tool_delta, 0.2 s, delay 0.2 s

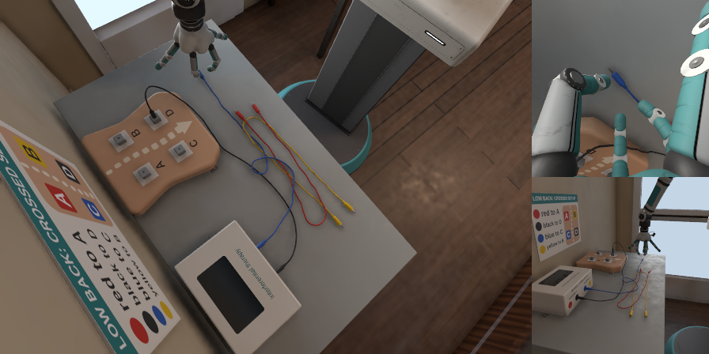R -121 737 572, 1 100 -1, 55 -2 -83, 53, tips 0 -34 147, 113 -37 129, 20 28 147, -21 28 147, -111 -36 131. Base. Camera 804, 11 95 28, 99 -11 0

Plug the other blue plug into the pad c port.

R501502500500500500501t500500500i499500501m500500500r500500500l497499497 B500500500
